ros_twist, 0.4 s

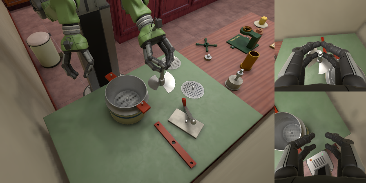R 411 -208 219, 44 -21 -88, -41 -91 1, 26, tips 18 -21 146, 18 21 146, -18 21 147, -18 -21 146. L 602 50 282, 83 -4 -55, -5 -100 -1, 0, tips 18 8 144, 18 -6 144, -18 -13 146, -18 13 146. Base. Camera 930 -243 707, -53 29 -80, 51 86 -3

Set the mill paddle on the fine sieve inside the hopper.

right_twist: {linear: {x: 0.000, y: 0.000, z: 0.000}, angular: {x: 0.00, y: 0.00, z: 0.00}}
right_gripper: {position: 0.026}
right_thumb: {thumb_x: 0.000, thumb_y: 0.000, thumb_z: 0.000}
right_index: {index_x: 0.000, index_y: 0.000, index_z: 0.000}
right_middle: {middle_x: 0.000, middle_y: 0.000, middle_z: 0.000}
right_ring: {ring_x: 0.000, ring_y: 0.000, ring_z: 0.000}
left_twist: {linear: {x: -0.114, y: -0.196, z: 0.004}, angular: {x: -0.01, y: 0.00, z: -0.50}}
left_gripper: {position: 0.000}
left_thumb: {thumb_x: 0.000, thumb_y: 0.000, thumb_z: 0.000}
left_index: {index_x: 0.000, index_y: 0.000, index_z: 0.000}
left_middle: {middle_x: 0.000, middle_y: 0.000, middle_z: 0.000}
left_ring: {ring_x: 0.000, ring_y: 0.000, ring_z: 0.000}
cmd_vel: {linear: {x: 0.000, y: 0.000}, angular: {z: 0.000}}
